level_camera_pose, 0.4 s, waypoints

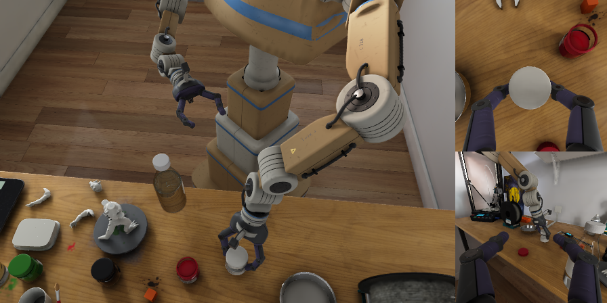R -59 663 577, 48 0 -88, -88 0 -48, 74, tips 0 -46 146, 0 45 147. L 21 823 249, -23 91 -35, -84 0 55, 46, tips 0 30 146, 0 -32 146. Camera 882, 0 82 57, 100 0 0
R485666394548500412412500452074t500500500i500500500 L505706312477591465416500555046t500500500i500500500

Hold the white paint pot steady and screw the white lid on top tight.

L501679340471591470427500569031t500477493i500534488
